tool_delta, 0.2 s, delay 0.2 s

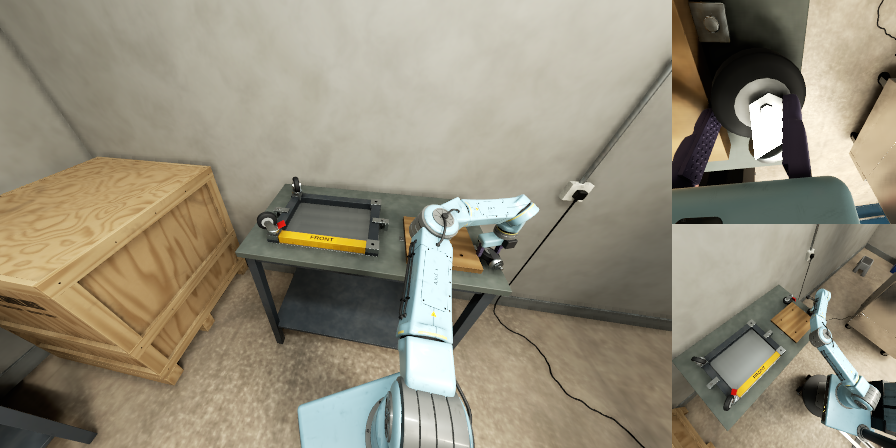R 590 596 581, 14 99 7, 99 -14 8, 55. Camera 618, 0 63 78, 100 0 0

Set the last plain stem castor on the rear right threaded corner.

R504500479498502500490
